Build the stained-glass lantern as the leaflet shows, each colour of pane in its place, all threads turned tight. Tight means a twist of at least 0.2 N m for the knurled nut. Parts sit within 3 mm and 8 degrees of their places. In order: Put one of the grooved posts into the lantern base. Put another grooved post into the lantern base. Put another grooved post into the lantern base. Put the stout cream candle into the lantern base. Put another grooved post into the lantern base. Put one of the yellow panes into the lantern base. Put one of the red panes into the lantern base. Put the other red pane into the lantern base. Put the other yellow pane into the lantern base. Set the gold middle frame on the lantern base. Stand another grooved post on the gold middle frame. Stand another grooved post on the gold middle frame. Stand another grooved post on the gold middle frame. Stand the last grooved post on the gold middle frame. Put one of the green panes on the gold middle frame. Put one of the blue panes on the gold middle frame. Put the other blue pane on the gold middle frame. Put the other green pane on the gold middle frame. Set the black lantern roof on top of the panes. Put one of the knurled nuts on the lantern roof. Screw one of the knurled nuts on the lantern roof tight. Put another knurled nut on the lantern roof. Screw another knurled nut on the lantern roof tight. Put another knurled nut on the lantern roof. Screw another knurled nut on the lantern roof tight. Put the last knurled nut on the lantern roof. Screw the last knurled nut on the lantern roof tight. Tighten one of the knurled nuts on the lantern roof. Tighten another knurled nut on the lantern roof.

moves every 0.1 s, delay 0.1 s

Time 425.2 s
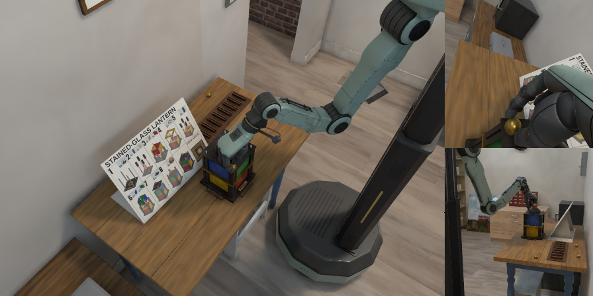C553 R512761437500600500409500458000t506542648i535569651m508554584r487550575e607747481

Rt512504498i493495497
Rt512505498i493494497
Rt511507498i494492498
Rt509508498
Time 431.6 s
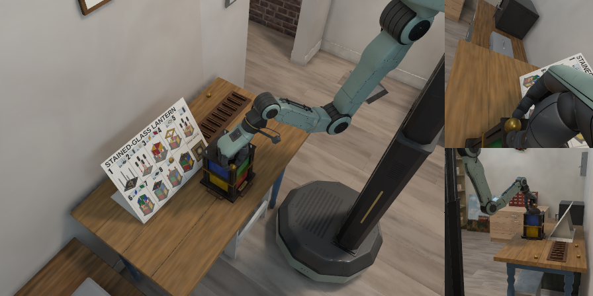C553 R512762437500600500409500458009t518536648i522574650m508554584r487550575e607747481

Rt502495500i500504500
Rt500496500
Rt493498500i506502500
Rt486503500i513497500
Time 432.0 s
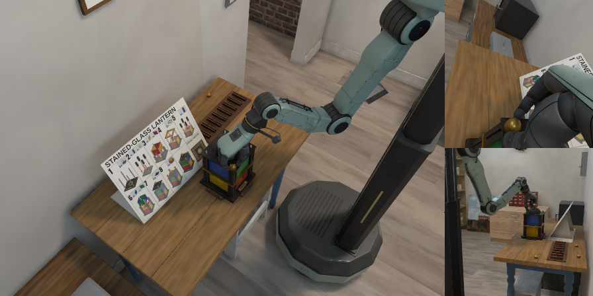C553 R512762437500600500409500458015t521532649i521578651m508554584r487550575e607747481

Rt484508500i516493500
Rt489509499i511491499
Rt497509499i503492499
Rt504509499i496491498
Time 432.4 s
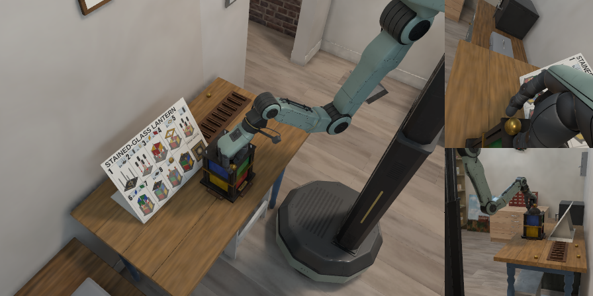C553 R512762437500600500409500458006t504538649i538572651m508554584r487550575e607747481

Rt507509499i494491498
Rt508505500i495494498
hold
Rt509504500i495495498
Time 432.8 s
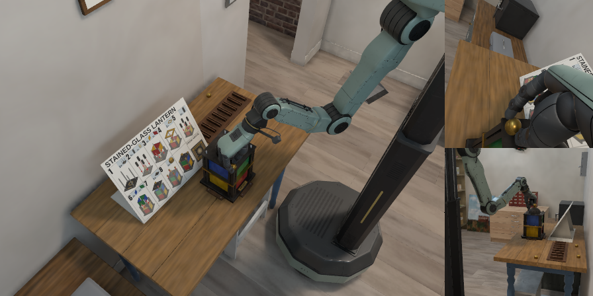C553 R512762437500600500409500458000t505543648i535568650m508554584r487550575e607747481

Rt510504499i494495498
Rt511504498i493495497
Rt512505498i493494497
Rt511506498i493493497
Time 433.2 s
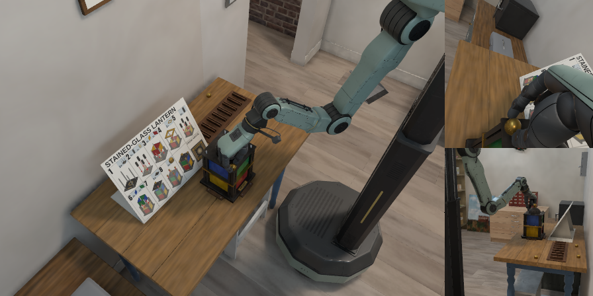C553 R512762437500600500409500458005t510539649i530572651m508554584r487550575e607747481

Rt510508498i494492498
R501500500t509509498
Rt504500500i498500500
Rt502496499i499503499
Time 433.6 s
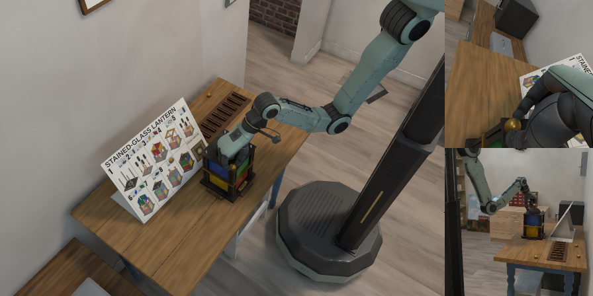C553 R512762437500600500409500458009t519536649i521575651m508554584r487550575e607747481

Ri500504499
Rt497497499i504503499
Rt489501500i510499500
Rt484506500i515494500
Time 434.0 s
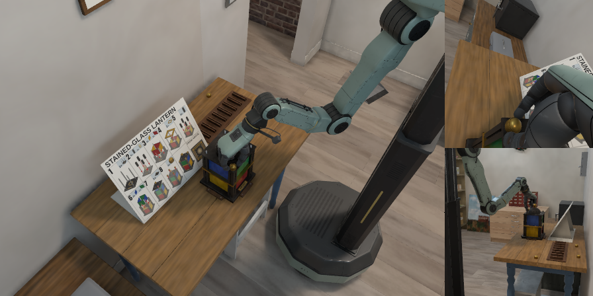C553 R512762437500600500409500458015t520532648i522578650m508554584r487550575e607747481

Rt485509500i514492500
Rt493509500i506492500
Rt502509500i499492499
Rt507509499i494490498
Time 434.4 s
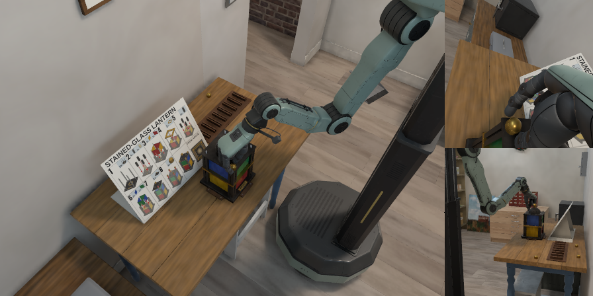C553 R512762437500600500409500458003t503540648i539571650m508554584r487550575e607747481

Rt509505500
Ri496494498
Rt508504500i495495498
Rt509504499i494495498
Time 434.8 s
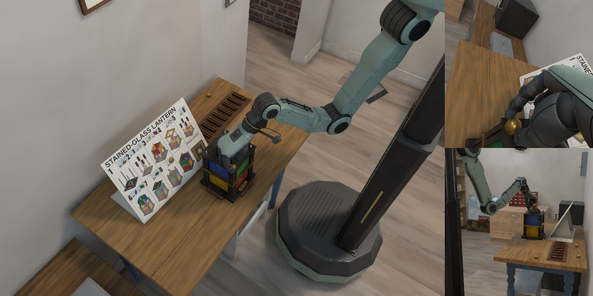C553 R512762437500600500409500458000t506542648i535568651m508554584r487550575e607747481

Rt510504498i493495497
Rt511504498i493495497
Rt512506498i493494497
Rt511507498i494493497
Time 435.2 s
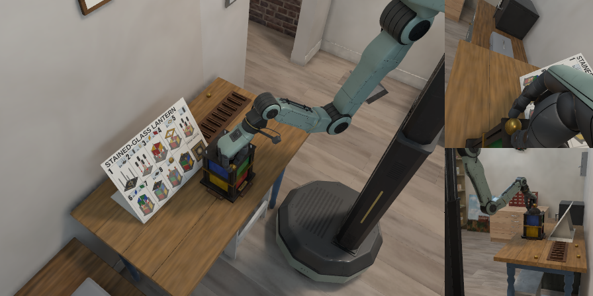C553 R512762437500600500409500458006t511538648i529572651m508554584r487550575e607747481

Rt510508498
Rt505500500i497500500
Rt503497500i498502500
Rt502496500i499504500
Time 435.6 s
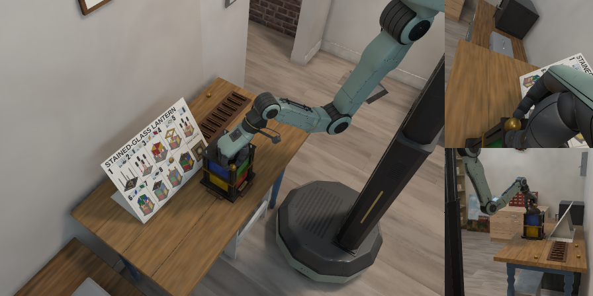C553 R512762437500600500409500458010t520535649i521575650m508554584r487550575e607747481

Rt499497500i501503500
Rt492499500i508501500
Rt485504500i514496500
Rt483508500i515492500
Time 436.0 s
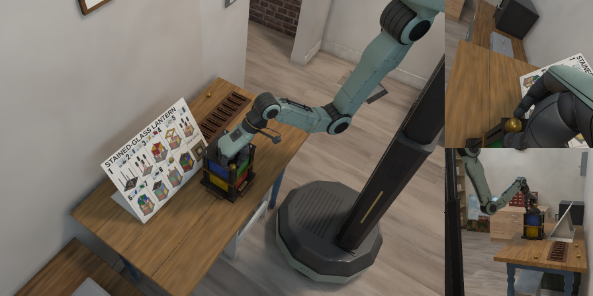C553 R512762437500600500409500458015t518532649i523579651m508554584r487550575e607747481

Rt489509499i509491499
Rt499509499i502492499
Rt506509499i496491498
Rt508509499i494491498
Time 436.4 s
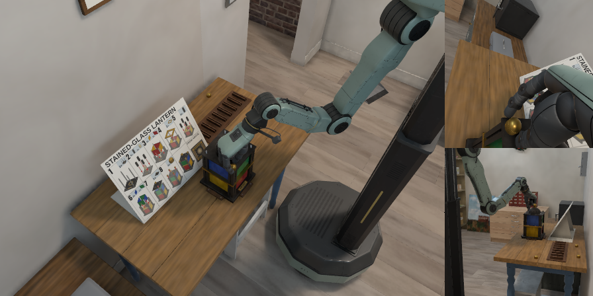C553 R512762437500600500409500458001t503541648i538569650m508554584r487550575e607747481

Rt508505500i495494499
Rt508504500i495495498
Rt509504499i495495497
Rt510504499i494495497
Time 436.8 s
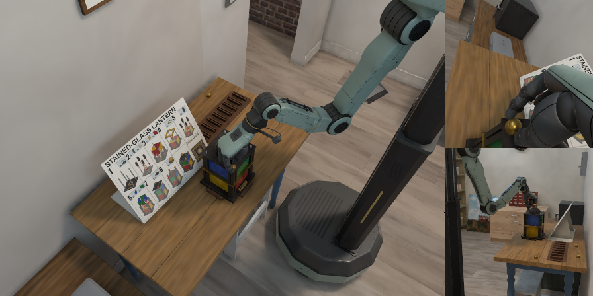C553 R512762437500600500409500458000t506542649i534569651m508554584r487550575e607747481

Rt511504498i493495497
Rt512505498i493494497
Rt511506498i493493498
Rt510508498
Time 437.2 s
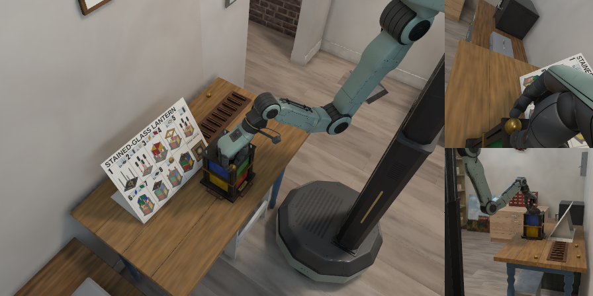C553 R512762437500600500409500458007t513537648i527573650m508554584r487550575e607747481

Rt508509498
Rt504499499i499501499
Rt502496499i499504499
Rt501496499
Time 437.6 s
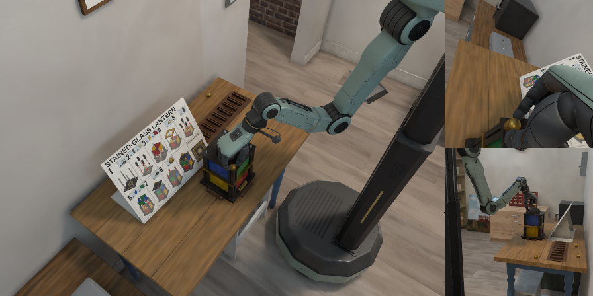C553 R512762437500600500409500458010t520535649i521575651m508554584r487550575e607747481

Rt495497500i505502500
R500500500t487502500i511498500
Rt483507500i515494500
Rt486509500i512492500
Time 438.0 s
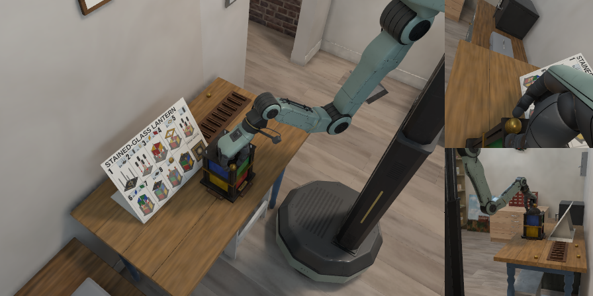C553 R512762437500600500409500458015t515532648i527578650m508554584r487550575e607747481

Rt495509500i505492500
Rt503509500i498491499
Rt508509500i494490498
Rt508505500i495493498
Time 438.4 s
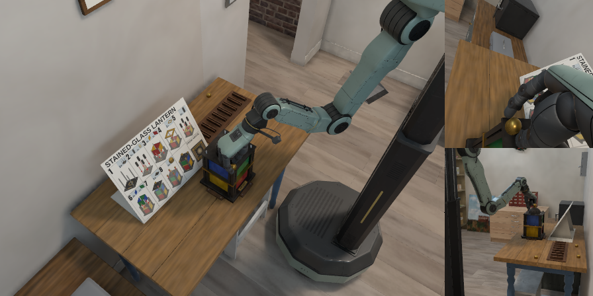C553 R512762437500600500409500458000t504543648i537568650m508554584r487550575e607747481

Ri496494498
Rt507503499i496495498
Rt508503499i495495498
Rt509503499i495495498
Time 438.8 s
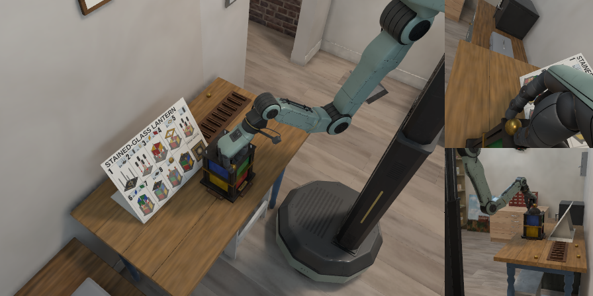C553 R512762437500600500409500458000t507543648i534568651m508554584r487550575e607747481

Rt509504499i495495497
Rt509505498i494494497
Rt509506498
Rt508507498i496493497
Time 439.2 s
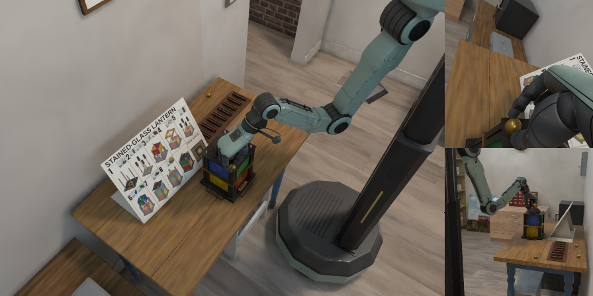C553 R512762437500600500409500458006t511538649i529572651m508554584r487550575e607747481

Rt502499500i498500500
Rt501497500i500503500
Rt500496500i501504500
Rt498497500i504502500
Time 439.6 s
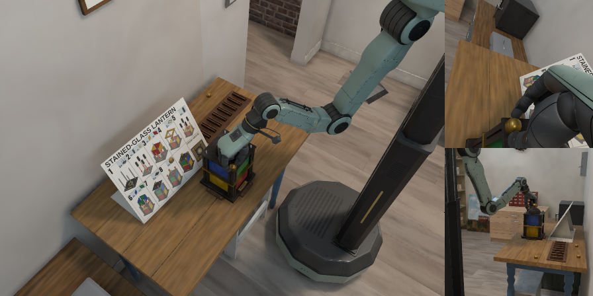C553 R512762437500600500409500458010t514535648i525575651m508554584r487550575e607747481

Rt493501500i507499500
Rt490505500i510495500
Rt490507500i509493500
Rt495507500i505493499
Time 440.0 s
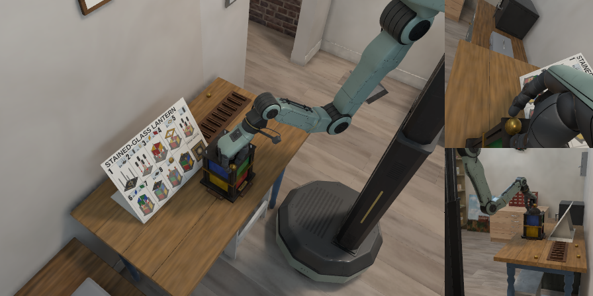C553 R512762437500600500409500458011t508535649i534575651m508554584r487550575e607747481

Rt501508499i498492498
Rt507509499i495491498
Rt508509499i494492498
Rt508504500i496494498
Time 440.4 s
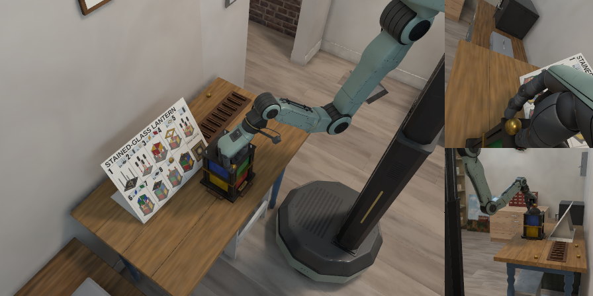C553 R512762437500600500409500458000t504543648i536567650m508554584r487550575e607747481

Ri496494498
Ri497494498
hold
Ri497494498
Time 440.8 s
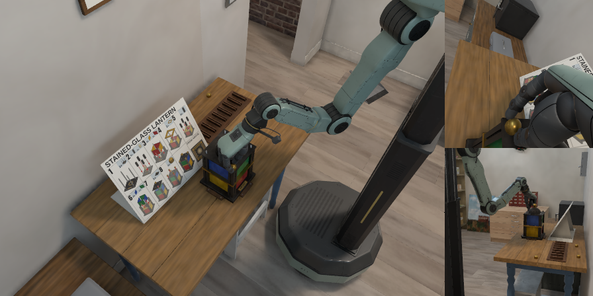C553 R512762437500600500409500458000t506542648i535568651m508554584r487550575e607747481

hold
hold
Rt507505500i497494498
hold
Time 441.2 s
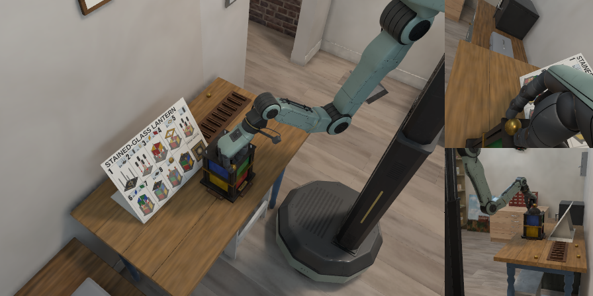C553 R512762437500600500409500458000t506542648i534569651m508554584r487550575e607747481

Rt504505499i498495498
Rt499500499i501500499
Rt497497500i503503500
Rt499496500i502504500
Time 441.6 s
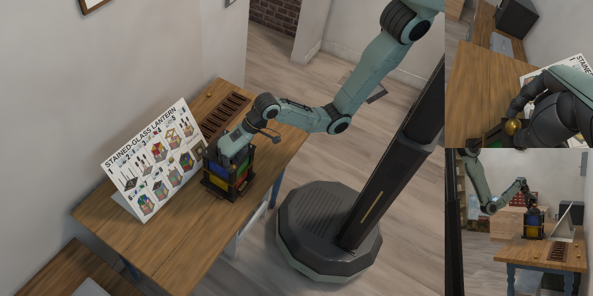C553 R512762437500600500409500458002t506541648i534570650m508554584r487550575e607747481

Rt504494500i497506500
Rt510493500i490506500
Rt513494500i487505500
R500500500t499501500i501500500
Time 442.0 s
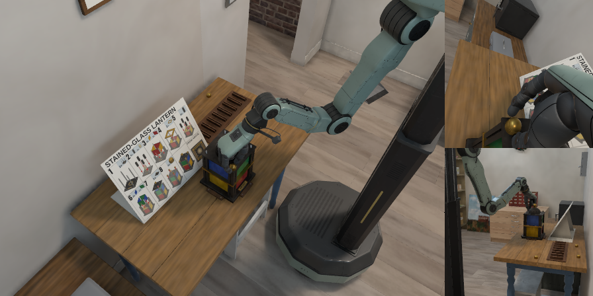C553 R512762437500600500409500458011t510535648i531576650m508554584r487550575e607747481

Rt501501500i499501500m500499503r500499502
Rt504499500i494502499m500499505r500498505
Rt507498500
hold
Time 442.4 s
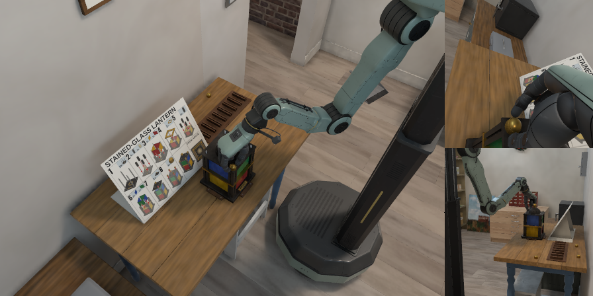C553 R512762437500600500409500458013t515534648i525579650m508553587r487549577e607747481

Rt501505500i499497500
hold
Rt500505500i500496500
Rt500499500i500496500
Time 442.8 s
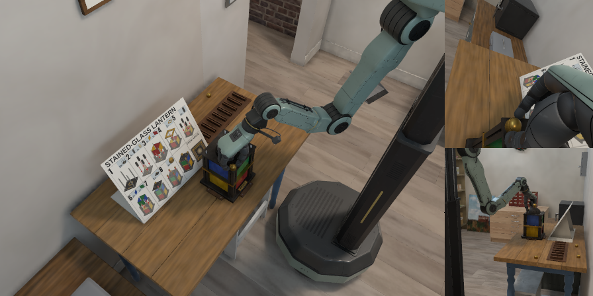C553 R512762437500600500409500458011t519535649i520578650m508552589r487548580e607747481

Rt500501500i500501500
Rt501506499i501496499m500500499r500500499
Rt501511497i501492497m500500496r500500497
Rt502514496i502488497r500500496
Rm500500496r500500496
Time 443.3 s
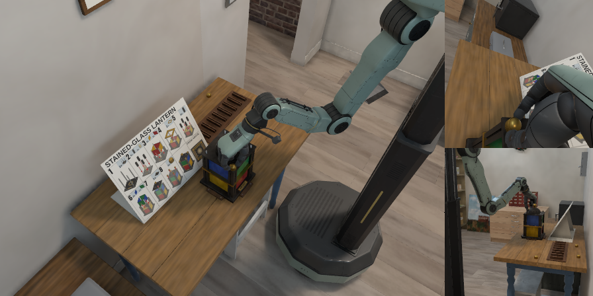C553 R512762437500600500409500458009t519537649i521575649m508553587r487548578e607747481

Rt501512497m500500496r500500496
Rm500500496r500500497
Rm500500496r500501497
Rm500500496r500501497
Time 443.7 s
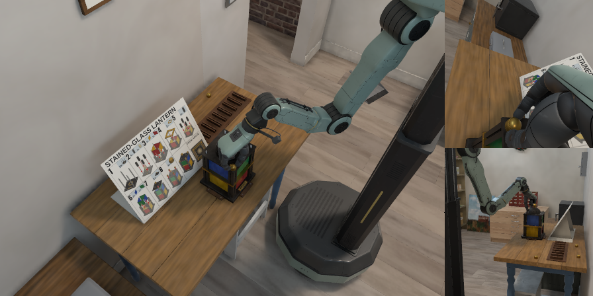C553 R512762437500600500409500458008t519537649i521575650m508553582r487548573e607747481

hold
Rm500500497r500501497
hold
Rm500501498r500501498
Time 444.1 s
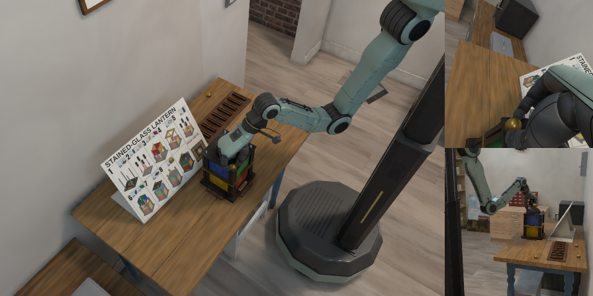C553 R512762437500600500409500458008t519537649i521575650m508553577r487550569e607747481

hold
Rr500502499
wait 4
Rt501508498i501492498m500500501r500500501
Rt500497500i500504500m500500503r500499502
Rt498495500i501505500r500499503
Rt493498500i507503500m500500503r500499503
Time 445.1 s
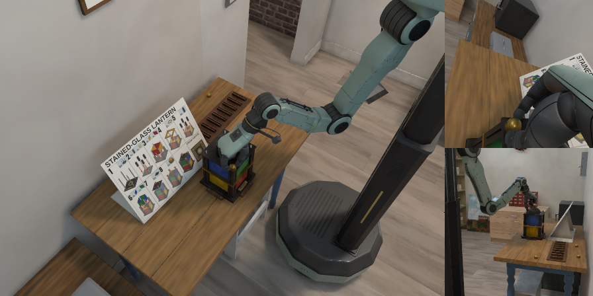C553 R512762437500600500409500458012t519535649i521577650m508554578r487551569e607747481

Rt487503500i512498500m500500503
Rt485507500i514493500r500500502
Rt490509500i510491500m500500502
Rt498509500i502491499r500500502
